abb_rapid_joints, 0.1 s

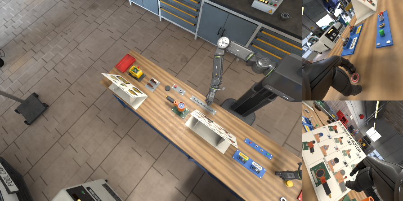R joints 88 100 -121 129 12 -18 56, 413 -345 214, 34 0 -94, 87 38 32, 6, tips 12 26 105, 13 53 105, 5 36 62, -9 34 56, -18 33 50. L joints 23 51 -36 56 102 -49 -75, 488 422 12, 0 0 -100, -71 71 0, 38, tips 13 -14 104, 20 -65 105, 5 -64 105, -8 -33 55, -18 -32 50. Torso joints 918. Base. Camera 983 -309 1548, -20 -31 -93, -64 76 -12
T_ROB_R: MoveAbsJ [87.9,99.8,-120.7,129.2,12.2,-18.2,56.3], vmax, fine, tool0;
T_ROB_R: g_MoveTo 6.2;
T_ROB_R: Set_thumb [12.4,25.8,104.8];
T_ROB_R: Set_index [12.9,53.1,105.3];
T_ROB_R: Set_middle [5.4,36.1,62.3];
T_ROB_R: Set_ring [-8.6,33.6,55.5];
T_ROB_R: Set_little [-17.9,33.0,50.3];
T_ROB_L: MoveAbsJ [23.2,51.3,-36.0,56.4,102.2,-49.0,-74.9], vmax, fine, tool0;
T_ROB_L: g_MoveTo 38.0;
T_ROB_L: Set_thumb [12.6,-14.1,104.3];
T_ROB_L: Set_index [19.9,-65.0,105.3];
T_ROB_L: Set_middle [5.3,-64.3,105.0];
T_ROB_L: Set_ring [-8.4,-33.2,55.3];
T_ROB_L: Set_little [-17.6,-32.4,49.7];
Set_torso [918.1];
Set_base [0.0,0.0,0.0];

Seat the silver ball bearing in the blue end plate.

T_ROB_R: MoveAbsJ [87.9,99.7,-120.6,129.2,12.3,-18.3,56.3], vmax, fine, tool0;
T_ROB_R: Set_thumb [12.3,25.9,104.8];
T_ROB_R: Set_index [13.6,53.8,105.1];
T_ROB_R: Set_middle [5.4,36.1,62.5];
T_ROB_R: Set_ring [-8.7,33.6,55.6];
T_ROB_R: Set_little [-17.7,33.0,50.3];
T_ROB_L: MoveAbsJ [23.2,51.1,-36.0,56.0,102.1,-49.0,-75.2], vmax, fine, tool0;
T_ROB_L: g_MoveTo 18.1;
T_ROB_L: Set_thumb [12.5,-18.7,104.3];
T_ROB_L: Set_index [19.9,-60.6,105.3];
T_ROB_L: Set_middle [5.3,-60.4,105.0];
T_ROB_L: Set_ring [-8.5,-33.3,55.3];
T_ROB_L: Set_little [-17.3,-32.3,49.6];
